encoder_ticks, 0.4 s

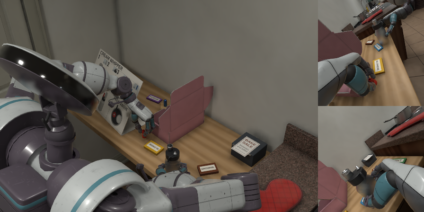R joints 79 15 -124 108 -12 -100 -162, 585 105 68, 73 56 -38, 61 -79 0, 59, tips 21 16 153, 29 96 155, 6 96 154. L joints 94 60 -113 81 133 -41 -77, 677 382 55, 1 1 -100, -33 94 1, 9, tips 22 -42 153, 34 -72 155, 9 -70 154. Torso joints 542. Base. Camera -280 -701 1299, 56 57 -60, 69 -72 -3
2951,2217,639,3280,1909,910,208,59,21,16,153,29,96,155,6,96,154,3122,2726,763,2971,3556,1579,1174,9,22,-42,153,34,-72,155,9,-70,154,542,0,0,2048

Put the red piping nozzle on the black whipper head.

2953,2218,640,3282,1908,909,209,45,25,50,146,29,74,151,5,85,152,3305,2784,620,3117,3395,1715,1566,0,23,-53,150,33,-65,153,9,-66,152,542,0,0,2048
